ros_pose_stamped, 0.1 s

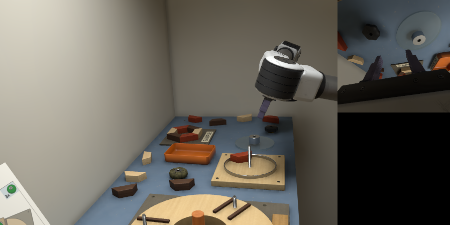R 656 -75 97, 40 5 -92, -29 95 -7, 57. Camera 163 1063 467, 60 -75 -27, -79 -60 -9
pose: {position: {x: 0.6560, y: -0.0750, z: 0.0967}, orientation: {x: -0.153, y: 0.967, z: -0.005, w: 0.204}}
gripper: {position: 0.0568}

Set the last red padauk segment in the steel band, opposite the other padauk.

pose: {position: {x: 0.6677, y: -0.1386, z: 0.0965}, orientation: {x: -0.080, y: 0.975, z: -0.015, w: 0.209}}
gripper: {position: 0.0608}
